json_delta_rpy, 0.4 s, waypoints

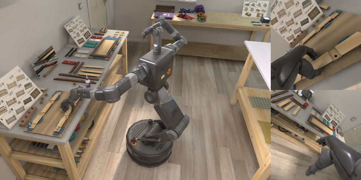R 328 -396 275, 0 0 -100, 95 30 0, 96, tips 15 -12 123, 21 106 124, 4 106 125, -13 107 122, -28 104 102. L 368 643 35, -2 2 -100, -90 -44 1, 33, tips 15 -22 124, 24 -70 125, 7 -70 125, -9 -35 61, -21 -40 53. Base. Camera -699 1248 1119, 46 -64 -62, -80 -59 1

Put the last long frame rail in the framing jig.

{"right": {"position": {"x": -0.1, "y": 0.2, "z": 0.1}, "thumb": {"thumb_x": -0.1, "thumb_y": 0.1, "thumb_z": 0.0}, "index": {"index_x": 0.0, "index_y": -0.1, "index_z": 0.0}, "middle": {"middle_x": 0.0, "middle_y": -0.1, "middle_z": 0.0}, "ring": {"ring_x": 0.0, "ring_y": -0.1, "ring_z": 0.0}, "little": {"little_x": 0.0, "little_y": -0.1, "little_z": 0.0}}, "left": {"position": {"x": -0.5, "y": 0.9, "z": -7.1}, "rotation": {"roll": -0.8, "pitch": -0.3, "yaw": 0.0}, "grip": 0.19, "thumb": {"thumb_x": 1.6, "thumb_y": -18.0, "thumb_z": -4.1}, "index": {"index_x": -1.0, "index_y": 8.8, "index_z": -2.0}, "middle": {"middle_x": -0.5, "middle_y": 8.3, "middle_z": -2.5}, "ring": {"ring_x": -0.1, "ring_y": 0.1, "ring_z": 0.0}, "little": {"little_x": 0.2, "little_y": 0.2, "little_z": 0.3}}}
